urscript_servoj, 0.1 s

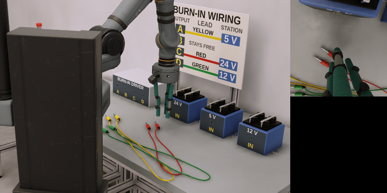R joints 24 19 39 131 -2 12 -61, 409 -256 66, 0 1 -100, 22 -97 -1, 30. Torso joints 855. Base. Camera -1165 -373 714, 93 12 -35, 13 -99 3
servoj([0.4191, 0.3355, 0.6761, 2.2881, -0.0267, 0.2115, -1.0592])
rq_move(195)
set_torso([0.855])
set_base([0.000, 0.000, 0.0000])

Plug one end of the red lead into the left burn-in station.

servoj([0.4124, 0.3412, 0.6742, 2.2910, -0.0472, 0.2065, -1.0350])
set_base([0.000, 0.000, 0.0001])
